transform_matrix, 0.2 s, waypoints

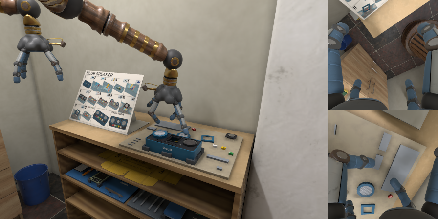R 744 -262 65, 11 14 -98, 81 -59 0, 57, tips 0 -38 170, 146 0 158, 0 39 169, -146 0 157. L 610 296 262, 0 0 -100, 0 -100 0, 195, tips 0 110 179, 110 0 179, 0 -110 179, -110 0 179. Camera -52 -509 373, 91 29 -29, 30 -95 1
right matrix: 0.576 0.810 0.106 0.744 0.798 -0.586 0.141 -0.262 0.177 0.003 -0.984 0.065; gripper: 0.057; thumb: 0.000 -0.038 0.170; index: 0.146 0.000 0.158; middle: 0.000 0.039 0.169; ring: -0.146 0.000 0.157
left matrix: 1.000 0.000 -0.002 0.610 0.000 -1.000 0.000 0.296 -0.002 0.000 -1.000 0.262; gripper: 0.195; thumb: 0.000 0.110 0.179; index: 0.110 0.000 0.179; middle: 0.000 -0.110 0.179; ring: -0.110 0.000 0.179

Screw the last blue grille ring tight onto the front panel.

right matrix: 0.531 0.842 0.097 0.743 0.829 -0.539 0.146 -0.265 0.175 0.003 -0.985 0.071; gripper: 0.058; thumb: 0.000 -0.038 0.169; index: 0.145 0.000 0.158; middle: 0.001 0.039 0.169
left matrix: 1.000 0.000 -0.003 0.610 0.000 -1.000 0.000 0.296 -0.003 0.000 -1.000 0.262
